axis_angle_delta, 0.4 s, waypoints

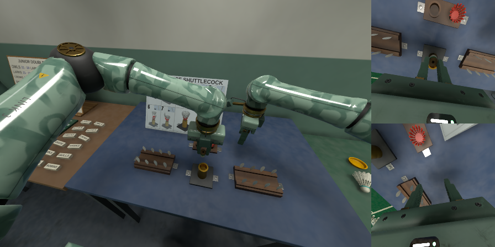R 552 -143 970, -1 0 -100, 98 -20 -1, 54. L 444 7 973, 1 -1 -100, -1 -100 1, 21. Base. Camera 160 16 1353, 73 15 -66, 20 -98 0

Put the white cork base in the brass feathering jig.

right position: 1.2 9.0 -2.0; rotation: 0.60 -0.45 0.66 0.6
left position: -3.6 -0.6 -1.1; rotation: 0.61 0.67 0.43 0.9; gripper: 1.5
base: 0.0 0.0 0.0
